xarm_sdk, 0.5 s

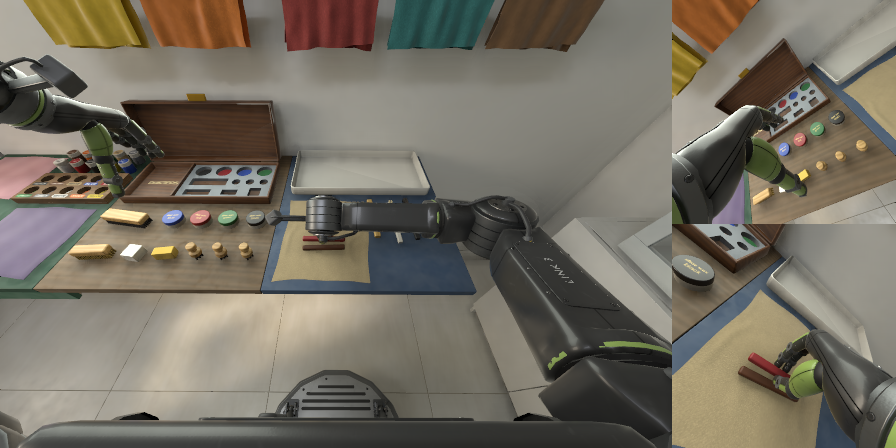R 487 39 835, 1 0 -100, 100 -1 1, 9, tips 15 34 125, 24 58 126, 6 58 125, -10 43 56, -22 42 51. L 442 361 1088, 0 0 -100, -100 0 0, 96, tips 15 12 123, 21 -106 124, 4 -106 125, -13 -107 122, -28 -104 102. Base. Head 0 49. Camera 101 3 1329, 66 0 -75, 0 -100 0
right.set_servo_cartesian([486.9, 38.9, 835.4, 179.6, -0.2, 89.5])
right.set_gripper_position(84)
right.move_thumb(15.0, 33.8, 124.6)
right.move_index(23.8, 58.3, 125.8)
right.move_middle(5.7, 58.3, 125.3)
right.move_ring(-10.1, 42.8, 55.7)
right.move_little(-22.0, 42.2, 50.7)
left.set_servo_cartesian([441.6, 361.0, 1088.2, 179.9, -0.1, -89.9])
left.set_gripper_position(850)
left.move_thumb(15.0, 12.0, 123.1)
left.move_index(21.1, -105.7, 124.2)
left.move_middle(4.0, -106.2, 125.3)
left.move_ring(-12.5, -106.9, 121.5)
left.move_little(-28.1, -104.4, 102.2)
base.move(0.0, 0.0, 0.0)
head.move(0.1, 48.7)

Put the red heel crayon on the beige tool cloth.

right.set_servo_cartesian([486.6, 38.5, 829.2, 179.7, -0.1, 90.6])
right.set_gripper_position(129)
right.move_thumb(15.2, 30.2, 124.5)
right.move_index(23.9, 61.5, 125.6)
right.move_middle(5.8, 61.5, 125.2)
right.move_ring(-10.4, 42.2, 56.3)
right.move_little(-21.4, 41.7, 51.0)
left.set_servo_cartesian([441.6, 361.1, 1088.1, 179.9, -0.1, -89.9])
base.move(-0.1, 0.0, 0.0)
